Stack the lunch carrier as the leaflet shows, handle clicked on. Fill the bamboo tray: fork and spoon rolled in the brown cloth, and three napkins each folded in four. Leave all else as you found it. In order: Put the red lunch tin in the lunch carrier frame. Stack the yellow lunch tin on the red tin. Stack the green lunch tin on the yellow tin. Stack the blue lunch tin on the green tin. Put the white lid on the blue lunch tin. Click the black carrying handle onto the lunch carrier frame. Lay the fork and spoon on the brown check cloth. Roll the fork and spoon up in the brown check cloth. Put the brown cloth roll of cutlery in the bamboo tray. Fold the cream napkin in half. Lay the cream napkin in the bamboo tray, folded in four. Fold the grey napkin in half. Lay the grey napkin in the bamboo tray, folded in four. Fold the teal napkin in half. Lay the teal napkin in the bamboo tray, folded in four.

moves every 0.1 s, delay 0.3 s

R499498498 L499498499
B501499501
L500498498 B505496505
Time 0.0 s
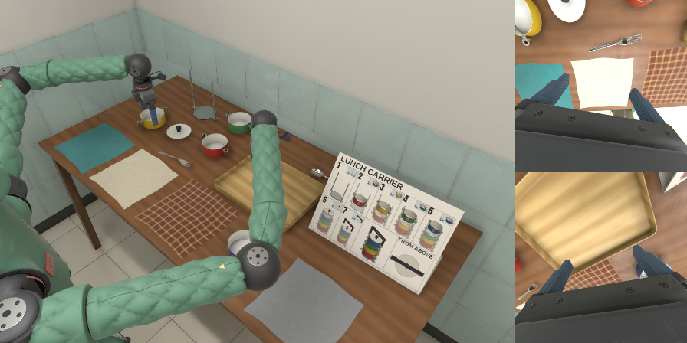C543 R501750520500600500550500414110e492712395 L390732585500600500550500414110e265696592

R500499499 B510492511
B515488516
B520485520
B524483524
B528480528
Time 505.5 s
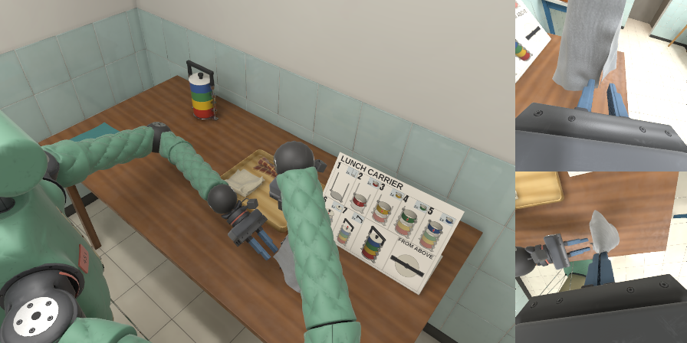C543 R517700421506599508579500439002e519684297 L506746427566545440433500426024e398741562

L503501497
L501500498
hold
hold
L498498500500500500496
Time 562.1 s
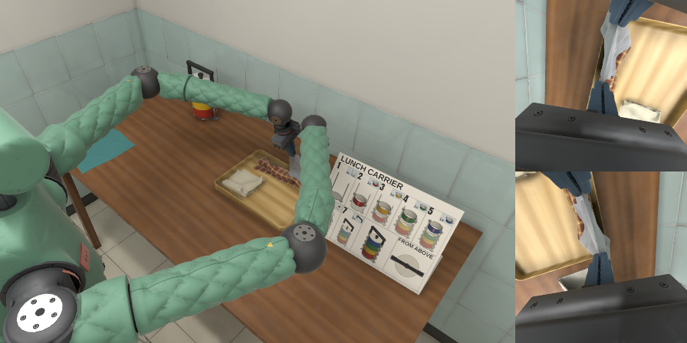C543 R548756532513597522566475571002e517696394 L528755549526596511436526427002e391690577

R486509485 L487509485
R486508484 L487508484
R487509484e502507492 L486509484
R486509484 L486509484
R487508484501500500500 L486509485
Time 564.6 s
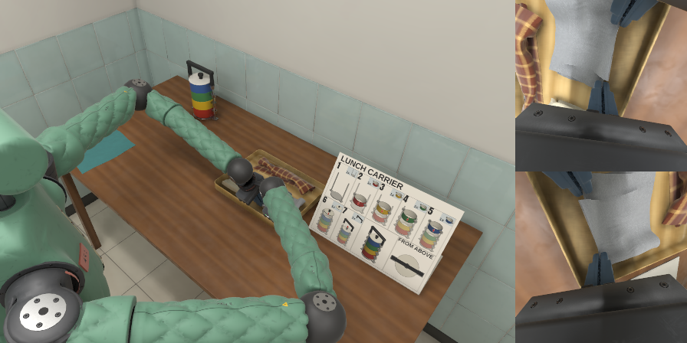C543 R517786498518594528564467569002e524710359 L497785515532593517438534429002e382704580

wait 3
R499498498
R499498498500500499500
hold
hold
R500498499501500500516 L499499499500500500516
hold
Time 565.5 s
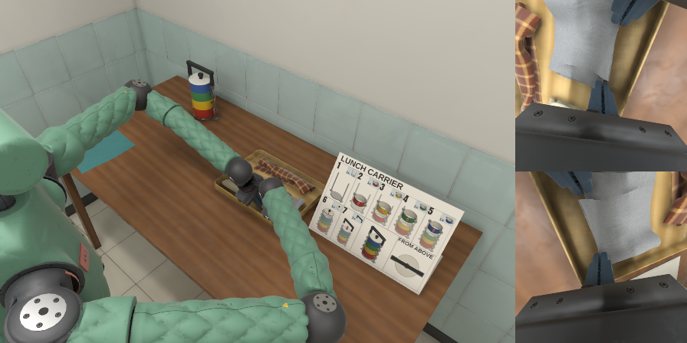C543 R517786498519594528564467569002e524710359 L497785515532593517438534429002e382704580

hold
hold
hold
hold
hold
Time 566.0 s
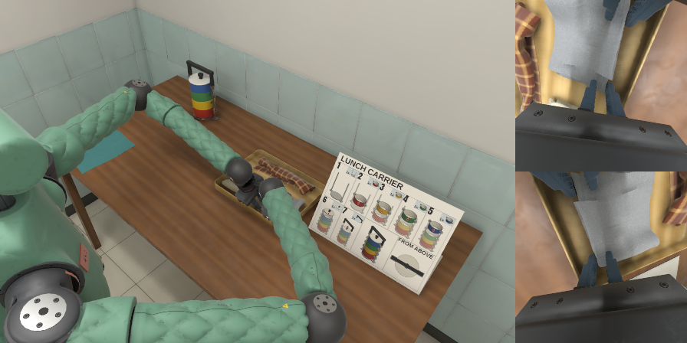C543 R517785498519594529564466569018e524710359 L497785515532593517438534429018e382704580

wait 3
R498494498 L499494498
R497489496 L498490497
R497484495498500501500 L497486495499500501500
R497481495497500503500 L496482495498500502500
R497476495496500504500 L495478496497500503500e501490501
R498473492494500505500 L494475496495500505500e501488501
R496474491494501505500 L493475497495500506500e500491501
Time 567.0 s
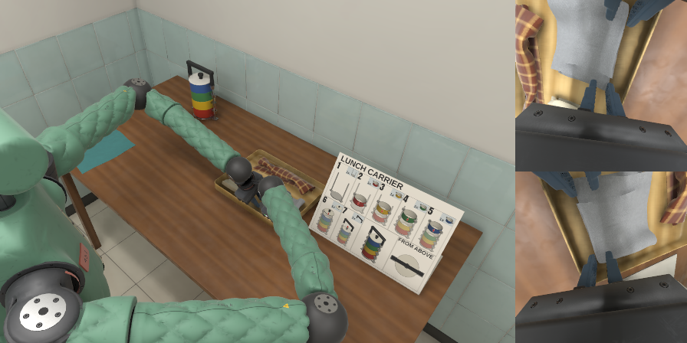C543 R516782496518594527564467569018e525708358 L497782514532593516438533429018e381702580

R494479489495503505503 L490477499495501505503e496491502
R491483486497506504500 L485481502496501504500e491493503
R489488483498508503504 L480486504498500504504
R487491482498509502500 L477489506499500504500
R488491482497510502500 L476489507499500503500
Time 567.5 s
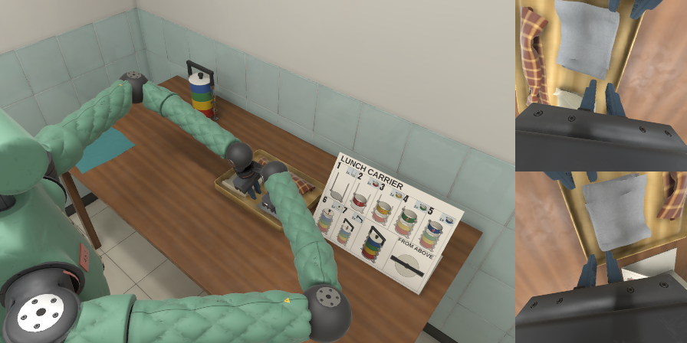C543 R514769493510598518568480570018e526700358 L493770513524597508435522427018e379696581

R487491483497510503500 L475489507499500503500
R487491482498510503504e501497494 L475489507499500504503
R487491482498509502500 L476490507499500504500e485495503
R488491482498509502500 L476490507499500503500
R488491482498510502500 L476489507500500503500
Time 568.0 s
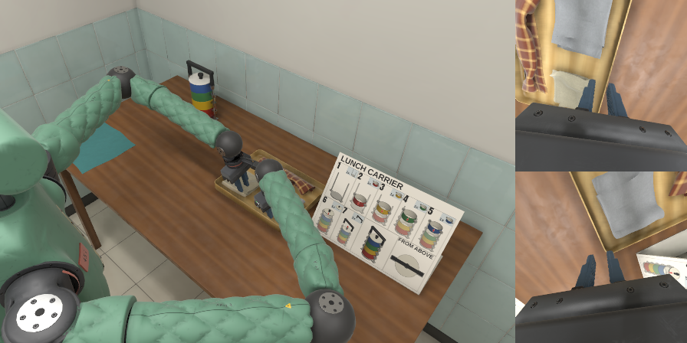C543 R507764483508599512582487556026e527697352 L479763518517598505434515427025e365692585

R487492482498510503503 L474490507499500504504
R487490483498509503500 L476489507499500504500
R487491482497509502500 L476490507499500504500
R488491482497510502500 L476490507499500504500
R487491483498510503503 L475489508499499503503
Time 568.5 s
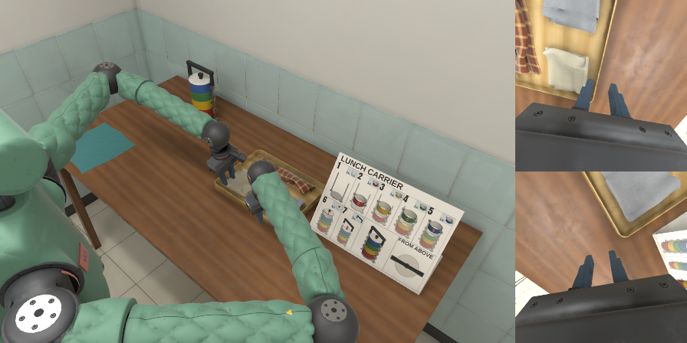C543 R500760474506600507591492541029e527696347 L466759522511599503433510426029e352689587

R487491482498509503500 L475489507499500503500
R487491482498509502500 L476490506499500504500
R489492484498508502500 L479491506
R491493488498506502500 L483492504500500503500
R493495490499505502500 L486493504
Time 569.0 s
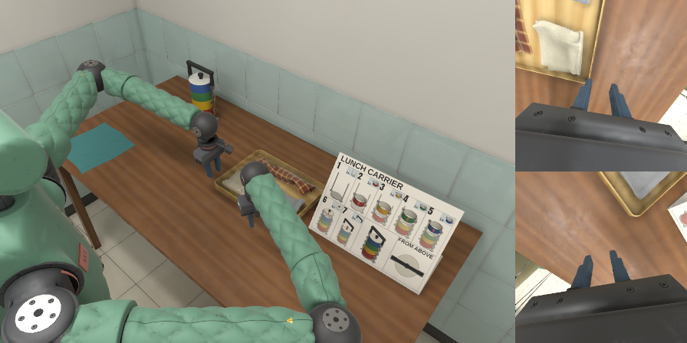C543 R493755464502600502597497524032e527694341 L452754527505600501433504426032e339688588

R495496493499504501503 L491495502500500501503
R497497495 L495497500499500501500
R499498498500501500500
hold
hold
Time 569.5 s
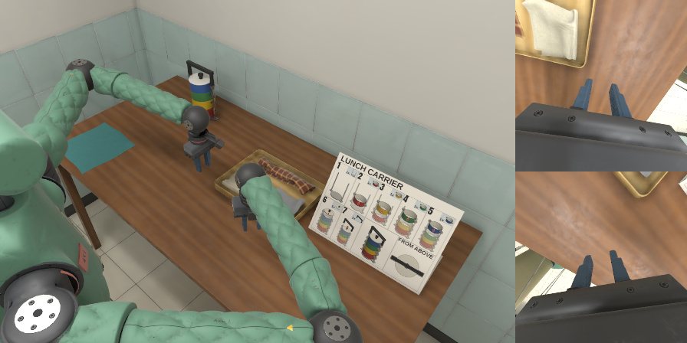C543 R489753459500600500599500514033e527694339 L445751529501600500433501426033e333687588

hold
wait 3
B500501501
B499505506
B498513516
B497522527
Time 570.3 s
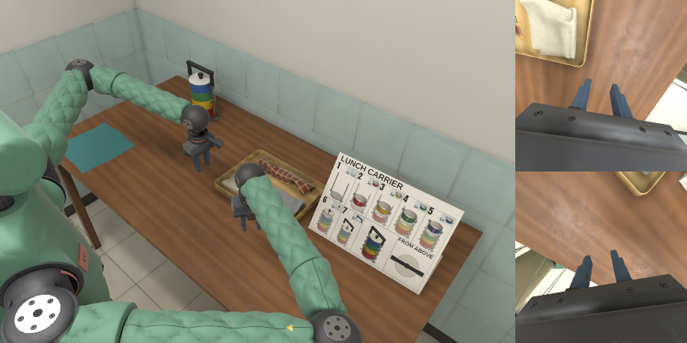C543 R489753459500600500599500513035e527694339 L445751530500600500433500426035e333687588

B496530537
B494537545
B492543553
B491548560
B491550562
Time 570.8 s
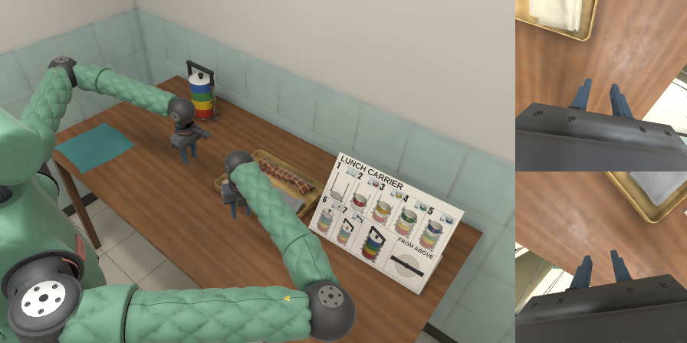C543 R476753482500600500597500523035e524694371 L425751547500600500440500420035e302687595

B491551563
B491551563
B492547558
B493544555
B494537546
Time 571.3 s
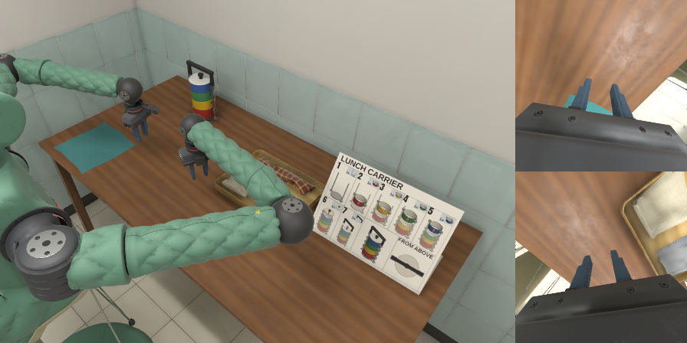C543 R438753525500600500591500542035e510694422 L375751579501600500458500409035e250687600

B495529537
B497521526
B498512515
hold
R501499498
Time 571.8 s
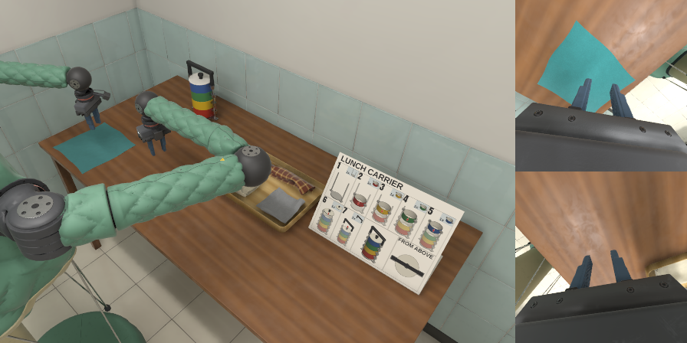C543 R398753556500600499581500559035e488694467 L325751597501600500476500403035e200687596

hold
hold
hold
hold
hold
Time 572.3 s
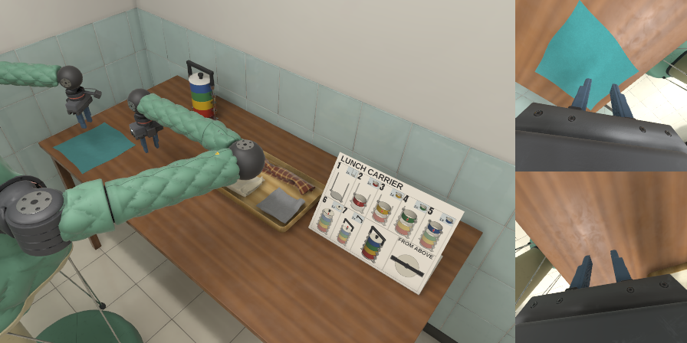C543 R392753560500600500579501561035e484694474 L319751599500600500478500402035e192687594

hold
R497499499500501500500 L501499500500502500500
R493499500500502500500 L500500502500504500500
R488500501500504500500 L499501504500506500500
R486501501500505500500 L500501505500507500500
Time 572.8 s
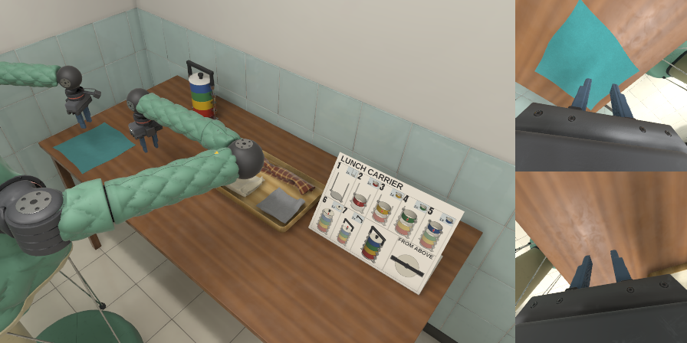C543 R392753560500600500580500560035e484694474 L319751599500600500478500402035e193688594

R482501501500506500500 L500502506500509500500
R480501502501507500500 L501503507501511500500
R479501502501508500500 L501503508501511500500
R479501502500508500500 L501502508500511500500
R479501502500508500500 L500502508500511500500
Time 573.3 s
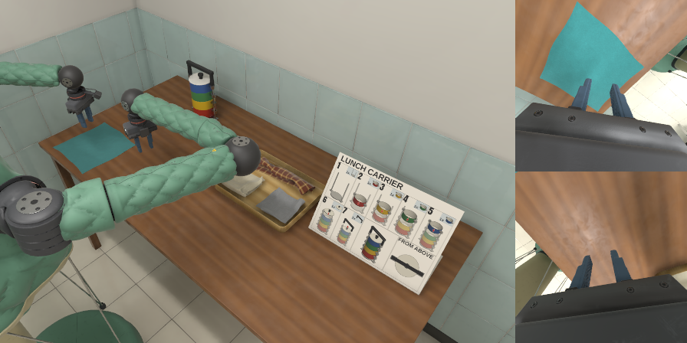C543 R384754561500600499585500553035e480696481 L318752602500600500464500407035e193688594

R479501502500507500500 L500503508500511500500
R479501502500507500500e487504518 L500503508500512500500
R479501502501508500500e486503518 L501503507501512500500
R478501502501508501500e485504518 L501503508501511500500
R478502502500508501500 L500503508500511500500
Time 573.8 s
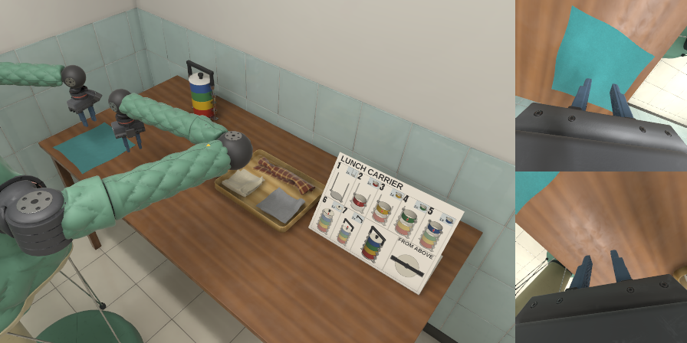C543 R372755563500600499592500540035e474697490 L319755608501600500445500416035e193689594

R479502502500507500500 L500503508500511500500
R479501502500507500500 L501503508500511500500
R479501502500508500500 L501502508501512500500
R479501502501508500500 L500502508501512500500
R478501501501507500500 L500502508500511500500
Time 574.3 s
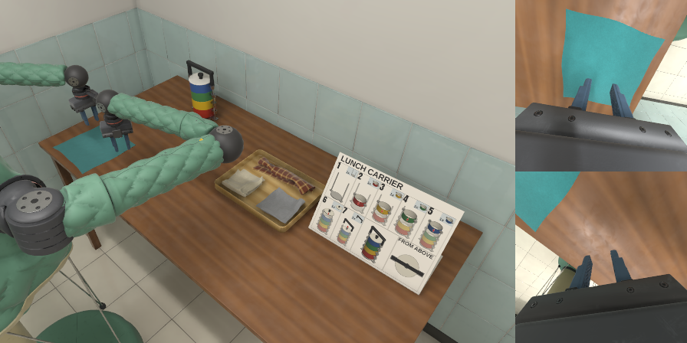C543 R360757565500600500597500526035e466699499 L319758613500600500428500430035e195690595

R479501502500507500500 L501503508500511500500
R479502503500508500500 L501503508501511500500e507500504
R479502503500508501500 L501503508501511500500e507500504
R480502502501507501500 L501502508500511500500e507502504
R481503503501507500500 L500503508500511501500e506502504
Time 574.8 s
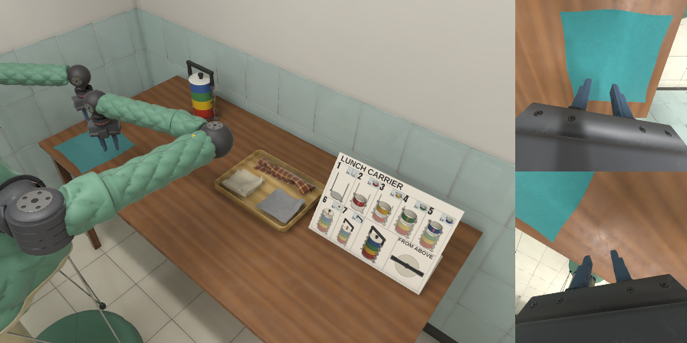C543 R349758567500600500599500511035e458701508 L319760618500600500415500448035e196690596

R480503504500508500500 L500502508500512500500
R481504504500508500500 L501502508500512500500
R482505505500508500500e483505513 L501503508501511500500
R482506505500507500500 L502504507501511500500
R483506505501507500500 L502504506500511500500
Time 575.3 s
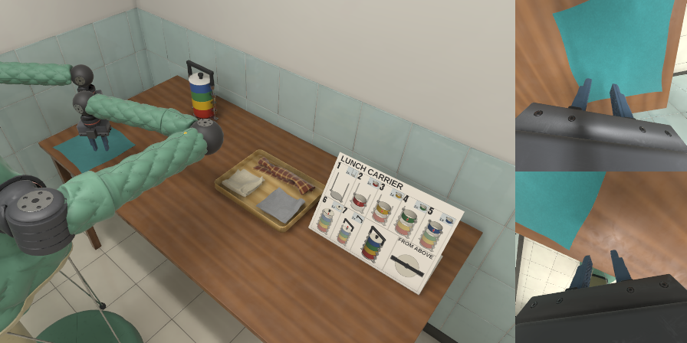C543 R337761569500600500600500497035e450704515 L319762623500600499405500468035e197690597

R483506506501508500500 L503504505500511500500
R484507507500508500500 L504505504500511500500
R483507507500507501500 L505506503500512500500
R484507507501507501500 L505506502501512500500
R484507506501507500500 L506506502501511500500
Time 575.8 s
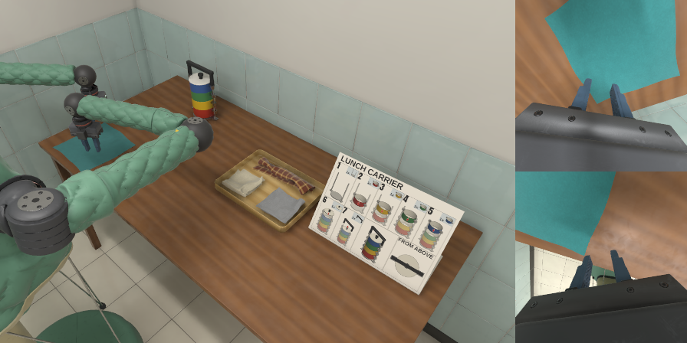C543 R329764573500600500599500483035e443706520 L320765627500600500401500487035e199691597

R485508506500508500500 L506506502500511500500
R484508507500508500500 L506507502500511500500e512502506
R484507507500507500500 L506507501500511500500
R484506507500507500500 L506506501500511500500
R484507507501508500500e481506509 L506507501500511500500
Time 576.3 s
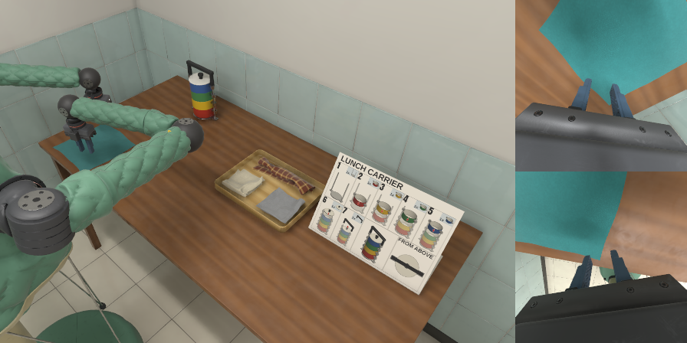C543 R319770578500600500595500468035e432712526 L323770630500600500401500511035e203693600

R484508507501508500500 L506507502501512500500
R484507507500508500500 L506507502501512500500
R484508506500508500500 L506507501500511500500
R484507507501507500500 L506506501500511500500
R484507507501507500500 L507506501500512500500
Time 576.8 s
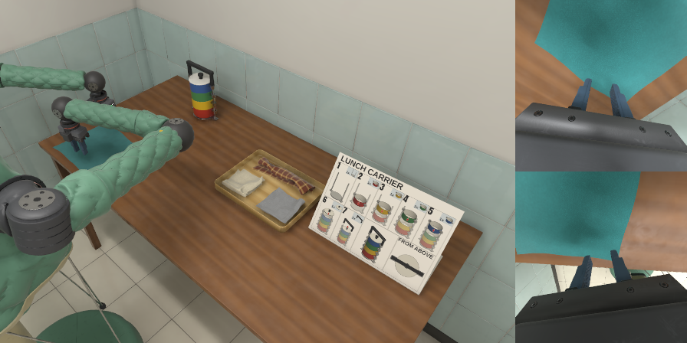C543 R310775583500600500589500454035e423715530 L326775631500600500406500533035e207694602

R483507507500508500500 L507507501500511500500
R484508506500508501500 L506507501500511500500
R484507507501507501500 L506507502500511500500
R485507507501507500500e480505506 L506507502500511500500e511502505
R485506506500507500500 L505506501501510500500
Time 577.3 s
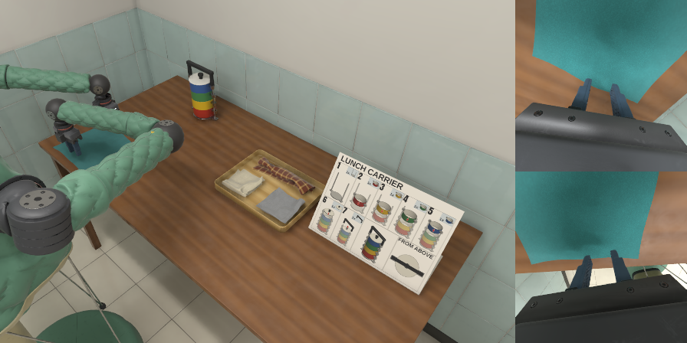C543 R301780587500600500581500442035e413719533 L330780633500600500415500552035e211696603

R488504504500506500500 L504504501501508500500
R491503503501504500500 L503503500500506500500
R494502502501503500500 L503501500500505500500
hold
R499499499
